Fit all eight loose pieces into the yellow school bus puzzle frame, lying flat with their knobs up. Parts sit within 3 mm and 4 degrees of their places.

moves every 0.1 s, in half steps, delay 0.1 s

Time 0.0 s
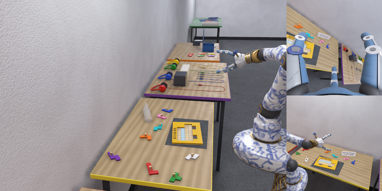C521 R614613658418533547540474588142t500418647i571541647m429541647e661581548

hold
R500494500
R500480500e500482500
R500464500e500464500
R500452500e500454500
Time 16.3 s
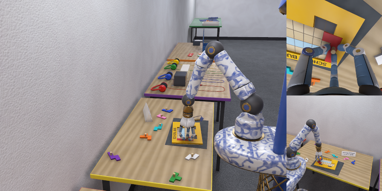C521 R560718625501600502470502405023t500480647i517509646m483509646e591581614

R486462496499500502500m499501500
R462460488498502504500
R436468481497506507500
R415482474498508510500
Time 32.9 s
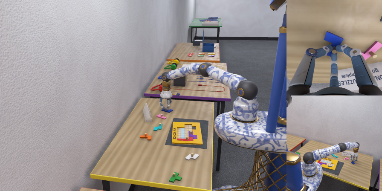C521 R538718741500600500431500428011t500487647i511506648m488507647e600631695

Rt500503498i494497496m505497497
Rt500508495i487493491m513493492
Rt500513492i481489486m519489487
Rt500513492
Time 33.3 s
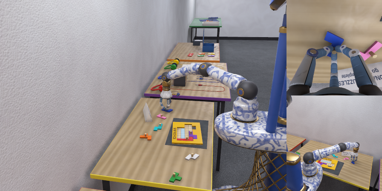C521 R538718741500600500431500428007t500489646i509505646m489506646e600631695

Ri483491489
hold
Rm518490488
R500496500t500512494
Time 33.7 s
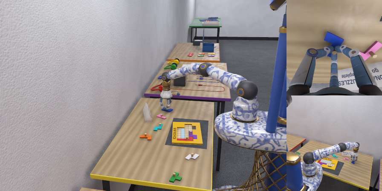C521 R538718741500600500431500428006t500490645i509505646m490506646e600631695

R500482500
R502466496
R504458476500508500500
R505458448500516500500
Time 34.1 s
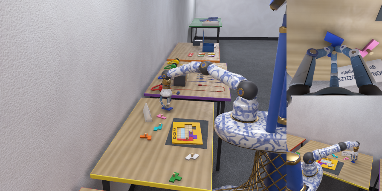C521 R539713741500600500431500428006t500489645i509505646m490506646e601628695

R507472423500522500500e531426494
R511484404500526500500
R512494396498528499500
R513498394498530499500
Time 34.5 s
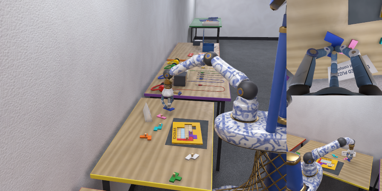C521 R540708724500600501419500441006t500489645i509505646m490506646e607613694

R512500396498530499500
R512498396498530499500
R510498396497530501500
R511498394497530501500e493458462
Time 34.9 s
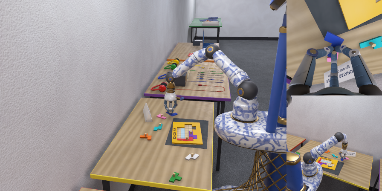C521 R543708702500600501408500460006t500489645i509505646m490506646e607599686

R512500396498530499500
R511500398498528499500
R510498397498528499500
R511498398498530499500
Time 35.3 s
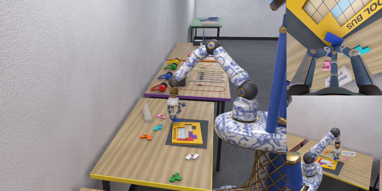C521 R546708677500600501401500483006t500489645i509505646m490506646e603588674

R510498396498530499500
R512500396498530499500
R511500400498528499500
R511498409498526499500e484482452
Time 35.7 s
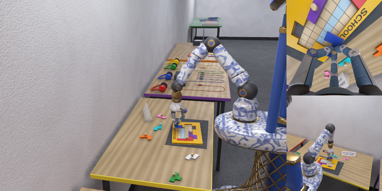C521 R548708657500600500400500503006t500489645i509505646m490506646e599583664

R509498423498522499500e486488461
R506500440500518500500e488492467
R505500459500512500500e492496477
R503500477498506499500e497498488
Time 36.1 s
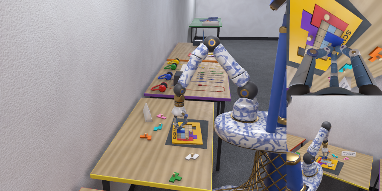C521 R550708642500600501402500518006t500489645i509505646m490506646e596580654

Ri483492489e500498496
hold
R500498500
hold
R500502500
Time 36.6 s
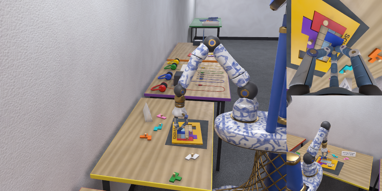C521 R550708640500600500402500520006t500489645i509505646m490506646e596580652

R502512501504498502500
R502522501
R503526499503498503500
R502526501
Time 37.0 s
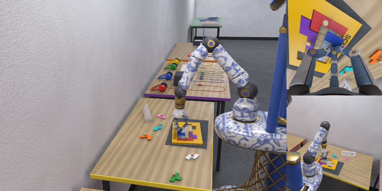C521 R550711640499600501402499519006t500489645i509505646m490506646e594580651

R502518501
R500512500
R500508500
R500508500
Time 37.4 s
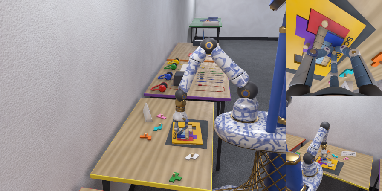C521 R550715640498600502402498519006t500489645i509505646m490506646e591582650

R496508498
R494508498
R496506498
R498506499
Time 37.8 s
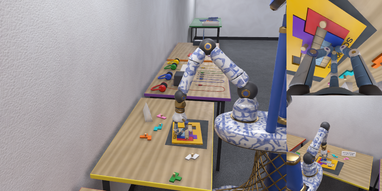C521 R550717640498600502402498519006t500489645i509505646m490506646e590584650

hold
Ri483493489m519490487
hold
hold
Rt500506497i491496495m510495494
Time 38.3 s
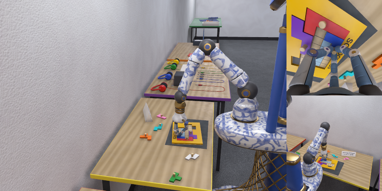C521 R550717640498600502402498519006t500489645i509505646m490505646e589584649

R500500500t500501500i500500501m500500501
Rt500499500i501500500m499500500
Rt500498500i501501500m499501500
Rt500498499i501501499m499501499
Rt500498499i502502499m498501499
Rt500493500i507504500m495503500
Rt500494501
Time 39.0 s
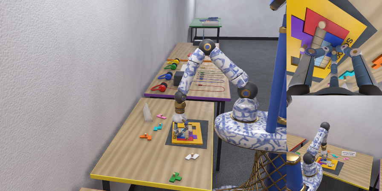C521 R550717640498600502402498519012t500486645i511507646m487507646e589584649

hold
hold
R500490500
R500474500
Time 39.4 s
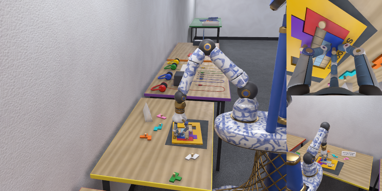C521 R550717640498600502402498519023t500480646i517510646m483509646e589584649

R497462486500498500500
R494456463501492498500
R488464436501488498500
R483478414498484499500e490496472
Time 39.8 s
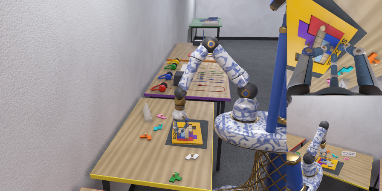C521 R549709635499600502401498515024t500480646i517510646m483510646e593580648

R481490403498482499500e479506467
R481498398498480499500e472512459
R482500396498480499500e471516457
R481500398500482500500e471518457
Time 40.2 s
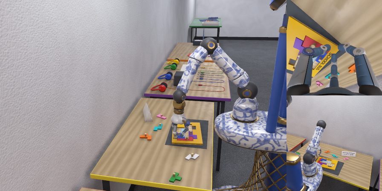C521 R544708611499600501400499500024t500480646i517510646m483510646e588581638

R482500396500482500500e472520455
R482500396498480499500
R483500399497480501500
R482500401497482501500
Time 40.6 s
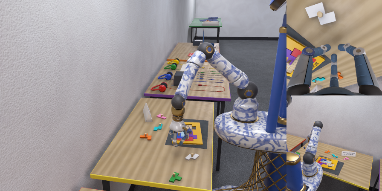C521 R540707589499600501401500486024t500480646i517510646m483510646e581586628

R482500396498480499500
R481500398500480500500
R481500398500482500500
R483500399497482501500
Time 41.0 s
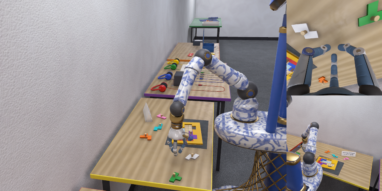C521 R537708570500600501404500473024t500480646i517510646m483510646e577592619

R482500401497482501500
R482498405499482502500e481546448
R486500417500484500500e485544454
R488500432498486499500
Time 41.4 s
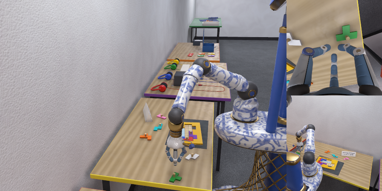C521 R533707547500600501409501460024t500480646i517510646m483510646e572603604

R491500450497490501500
R494498469499494502500
R496498485
hold
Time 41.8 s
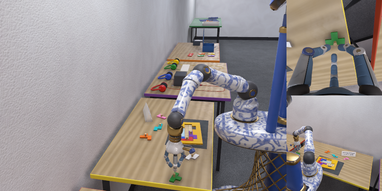C521 R531707540500600500411500455024t500480646i517510646m483510646e572607599

hold
R502500501
hold
hold
R497518501500498500500
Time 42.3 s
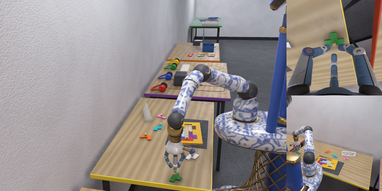C521 R531707539500600500411500455024t500480646i517510646m483510646e572607599

R497536503
R497544501
R499540502t500502500i498499500m502499500
R499528502t500504500i496498500m504498500
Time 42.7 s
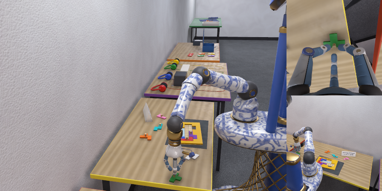C521 R531714539500600500411500454024t500480646i517510646m483510646e570611598

R500516500t500504500m504498500
R500508500t500504500i496498500m504498500
Rt500504500i496498500m504498500
Rt500504500i496498500m504498500
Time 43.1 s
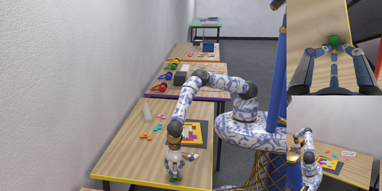C521 R531718540500600500411500454016t500484646i514508646m486508647e570613597

Rt500504500i496498500m504498500
Rt500501500i499499500m501500500
Rt500505497i493495495m508496495
Rt500511494i486491491m515491491
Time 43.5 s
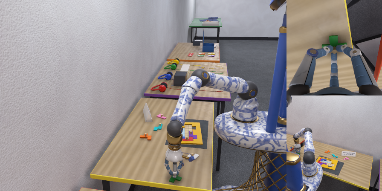C521 R531718540500600500411500454009t500488647i511506647m489506647e570613597

Rt500514491i482490487m519489487
Rt500513493i483491489m517490489
hold
hold
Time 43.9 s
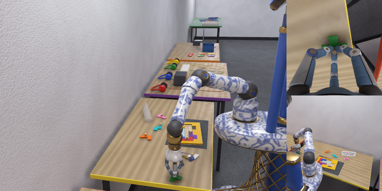C521 R531718540500600500411500454006t500489645i510505645m491505646e570613597

R502480501
R503462503500502500500
R508456523500518500500
R513460545500536500500
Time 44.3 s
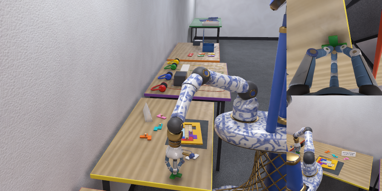C521 R531713540500600500410500456006t500489645i510505645m490505646e570611598

R520472565500552500500
R525484578500564500500e520444545
R527492584499568497500e520450544
R526496585499568497500e525452537
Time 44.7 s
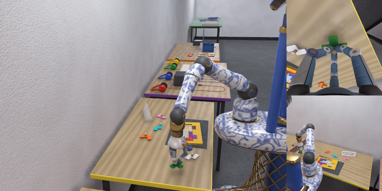C521 R536708555499600500400499495006t500489645i510505645m490505646e574598606

R525500583501566498500e527456529
R526500581503566499500e527460527
R526500581501568498500
R525498583500568500500
